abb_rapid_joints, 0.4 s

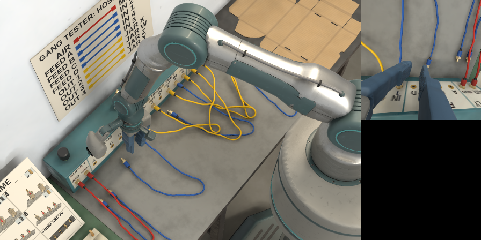R joints -20 67 91 19 19 13, 570 222 77, 2 12 -99, 18 98 12, 22. Torso joints 414. Camera -46 659 1502, 34 -37 -87, -77 -64 -3
MoveAbsJ [-19.9,67.4,91.2,18.9,18.6,12.6], vmax, fine, tool0;
g_MoveTo 22.2;
Set_torso [414.1];

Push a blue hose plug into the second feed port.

MoveAbsJ [-21.0,66.7,96.3,53.7,13.4,-13.9], vmax, fine, tool0;
g_MoveTo 26.2;
